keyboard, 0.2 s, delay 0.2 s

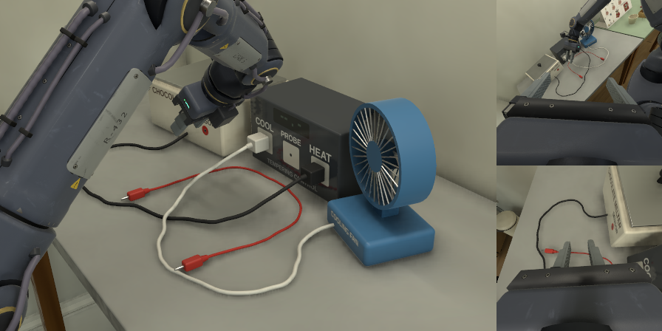R -117 406 946, -50 68 53, 72 0 69, 33. L -499 136 851, 89 46 0, -18 34 -92, 110. Camera 1347, -2 46 89, 100 4 0

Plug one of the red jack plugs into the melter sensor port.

R> a11 f4 s5 k1 q13 l1
